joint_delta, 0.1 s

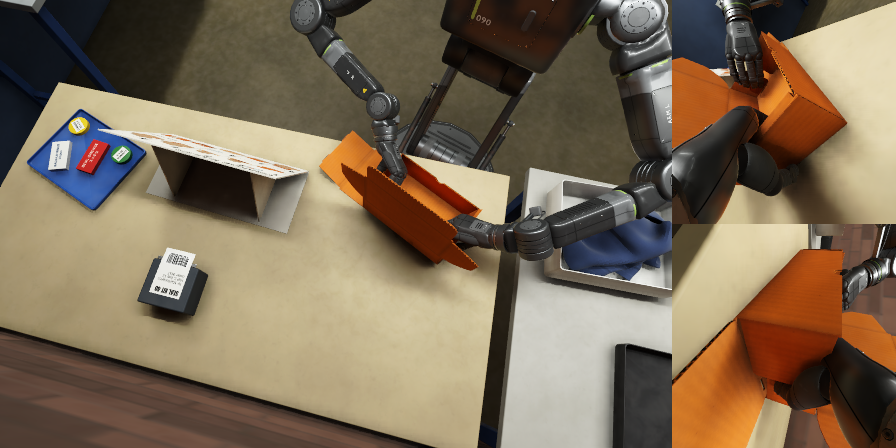R joints 48 44 -82 116 3 -39 -4, 459 -64 830, 77 -8 -63, 10 100 0, 0, tips 14 40 123, 21 52 125, 5 50 124, -12 49 120, -27 51 108. L joints 52 49 -65 91 102 -55 -80, 469 168 824, 25 -13 -96, 15 98 -9, 25, tips 16 -28 123, 21 -67 125, 4 -69 125, -12 -66 122, -27 -67 109. Torso joints 305. Base. Camera 866 85 1818, -26 -19 -95, -54 84 -2

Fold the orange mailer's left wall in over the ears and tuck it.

R481500506491466514506500t503536481i499479490m500486490r501495497l500500500 L512498481487505497501475t504466486i499519494m500509497r500506498l500501500 B500500500
